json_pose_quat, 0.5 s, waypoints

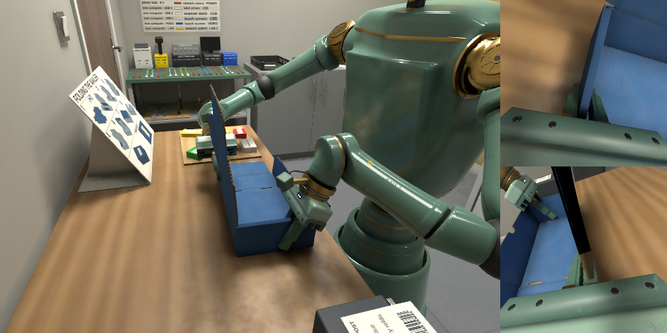R 535 -80 859, 10 87 -48, 99 -13 -2, 3. L 468 170 825, 44 -5 -90, -10 -99 0, 16. Base. Camera 703 612 1258, -30 -83 -47, -94 34 1
{"right": {"position": [0.535, -0.080, 0.859], "rotation": [0.343, -0.650, -0.564, -0.377], "gripper": 0.003}, "left": {"position": [0.468, 0.170, 0.825], "rotation": [0.013, 0.972, -0.050, 0.228], "gripper": 0.016}, "base": [0.000, 0.000, 0.000]}

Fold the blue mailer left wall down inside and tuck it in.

{"right": {"position": [0.532, -0.075, 0.855], "rotation": [0.344, -0.652, -0.569, -0.366], "gripper": 0.000}, "left": {"position": [0.463, 0.166, 0.838], "rotation": [0.014, 0.975, -0.045, 0.217], "gripper": 0.008}}
